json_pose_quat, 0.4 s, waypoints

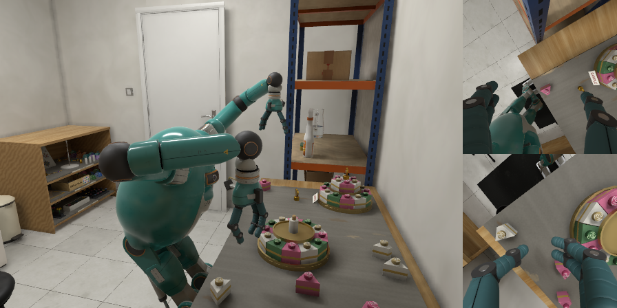R 363 -459 148, 1 0 -100, 59 81 1, 35, tips 0 -27 145, 12 26 146, -12 26 147. L 394 316 294, 0 1 -100, 80 -60 0, 126, tips 0 75 145, 12 -74 147, -12 -74 147. Base. Camera 446 -1154 541, -17 95 -25, 98 17 -1
{"right": {"position": [0.363, -0.459, 0.148], "rotation": [0.004, 0.307, 0.952, 0.004], "gripper": 0.035, "thumb": [0.000, -0.027, 0.145], "index": [0.012, 0.026, 0.146], "middle": [-0.012, 0.026, 0.147]}, "left": {"position": [0.394, 0.316, 0.294], "rotation": [0.004, -0.894, -0.448, -0.003], "gripper": 0.126, "thumb": [0.000, 0.075, 0.145], "index": [0.012, -0.074, 0.147], "middle": [-0.012, -0.074, 0.147]}, "base": [0.000, 0.000, 0.000]}

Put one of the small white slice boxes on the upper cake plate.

{"right": {"position": [0.307, -0.536, 0.093], "rotation": [0.000, 0.123, 0.992, 0.002], "thumb": [0.000, -0.026, 0.145]}, "left": {"position": [0.395, 0.316, 0.295], "rotation": [0.004, -0.894, -0.448, -0.004]}}
